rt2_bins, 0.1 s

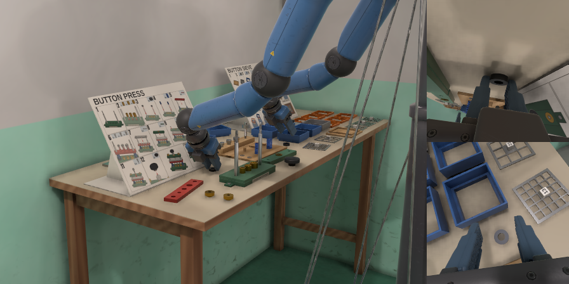R 524 -372 60, -11 -63 -77, -98 17 0, 48. L 542 58 20, 11 -64 -76, 99 17 0, 25. Base. Camera -460 1310 502, 60 -76 -25, -78 -62 0

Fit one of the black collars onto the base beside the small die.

0 128 128 128 128 128 128 125 127 128 133 128 128 128 214 128 128 128
